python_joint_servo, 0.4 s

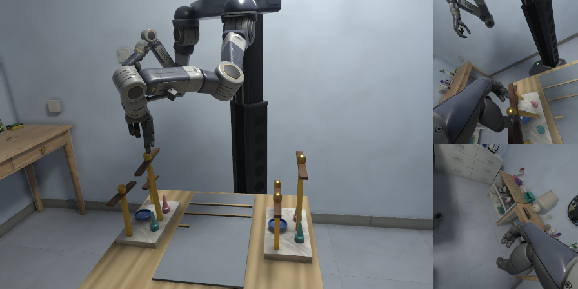R joints 86 31 -45 135 48 -113 -1, 331 -329 394, 0 0 -100, 100 0 0, 30, tips 15 24 125, 24 70 126, 7 69 125, -10 40 66, -21 39 59. L joints 40 65 -53 43 80 -111 -113, 514 317 287, 0 0 -100, 41 91 0, 37, tips 15 -21 124, 24 -73 125, 6 -73 125, -10 -40 66, -22 -39 60. Torso joints 740. Base. Camera 802 1185 605, -49 -80 -34, -84 54 -5
right.servo_j([1.498, 0.538, -0.792, 2.364, 0.835, -1.971, -0.025])
right.gripper.move(0.030)
right.move_thumb(0.015, 0.024, 0.125)
right.move_index(0.024, 0.070, 0.126)
right.move_middle(0.007, 0.069, 0.125)
right.move_ring(-0.010, 0.040, 0.066)
right.move_little(-0.021, 0.039, 0.059)
left.servo_j([0.703, 1.131, -0.923, 0.759, 1.400, -1.938, -1.978])
left.gripper.move(0.037)
left.move_thumb(0.015, -0.021, 0.124)
left.move_index(0.024, -0.073, 0.125)
left.move_middle(0.006, -0.073, 0.125)
left.move_ring(-0.010, -0.040, 0.066)
left.move_little(-0.022, -0.039, 0.060)
torso.move(0.740)
base.move(0.000, 0.000, 0.000)

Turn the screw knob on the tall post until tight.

right.servo_j([1.499, 0.537, -0.791, 2.365, 0.836, -1.972, -0.026])
right.move_index(0.023, 0.070, 0.126)
right.move_middle(0.006, 0.069, 0.125)
right.move_little(-0.022, 0.039, 0.060)
left.servo_j([0.657, 1.137, -0.927, 0.648, 1.379, -1.895, -2.052])
left.move_ring(-0.010, -0.041, 0.066)
left.move_little(-0.021, -0.039, 0.060)
